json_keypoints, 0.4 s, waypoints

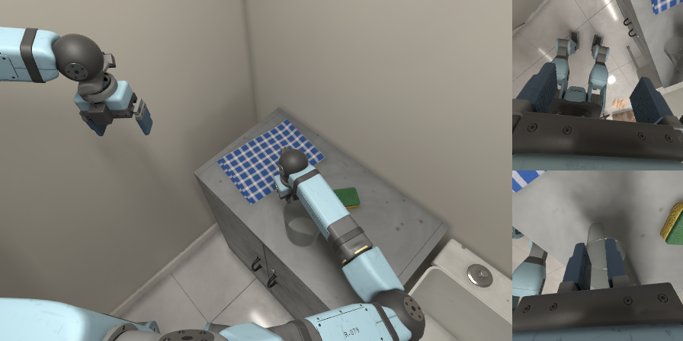R 520 -431 1005, 0 0 -100, 37 -93 0, 22. L 508 -60 1355, 0 0 -100, 0 -100 0, 94. Camera 78 -403 1839, 54 9 -84, 4 -100 -8
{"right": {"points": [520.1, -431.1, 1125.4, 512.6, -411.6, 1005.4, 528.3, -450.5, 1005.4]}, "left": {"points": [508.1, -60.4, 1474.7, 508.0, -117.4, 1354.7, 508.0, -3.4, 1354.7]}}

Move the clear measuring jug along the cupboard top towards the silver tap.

{"right": {"points": [512.6, -491.2, 1145.4, 508.9, -481.9, 1025.4, 516.5, -500.6, 1025.4]}, "left": {"points": [507.6, -60.3, 1475.0, 507.6, -117.3, 1355.0, 507.6, -3.3, 1355.0]}}
